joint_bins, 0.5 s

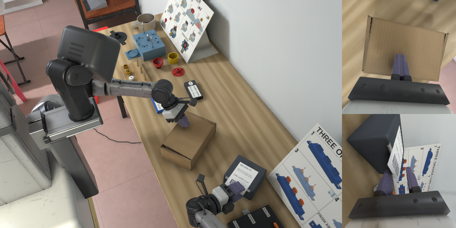R joints 72 17 -124 100 -20 -82 28, 546 -27 81, 97 16 -20, 18 10 98, 34. L joints 25 59 -37 109 72 -62 -21, 491 310 106, 32 -42 -85, -80 -60 0, 0. Torso joints 378. Base. Camera 198 -435 1116, 20 62 -76, 92 -38 -7

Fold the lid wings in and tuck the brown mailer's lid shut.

129 127 126 126 129 128 130 92 132 122 126 121 126 127 126 0 130 128 128 128
